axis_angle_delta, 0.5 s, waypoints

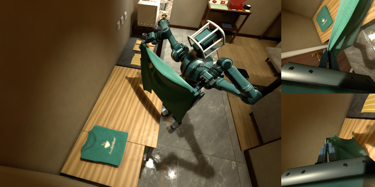R 425 -298 562, 52 -64 -56, -74 -2 -67, 7. L 414 298 557, 66 1 -75, -75 -1 -66, 6. Base. Camera 959 542 1159, -32 -51 -80, -87 49 3

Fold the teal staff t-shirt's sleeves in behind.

right position: -0.5 0.3 0.0; rotation: 0.23 -0.28 -0.93 0.7; gripper: 0.8
left position: 0.2 0.3 0.0; rotation: -0.03 -0.57 -0.82 0.9; gripper: 0.7
base: 0.0 0.0 0.0
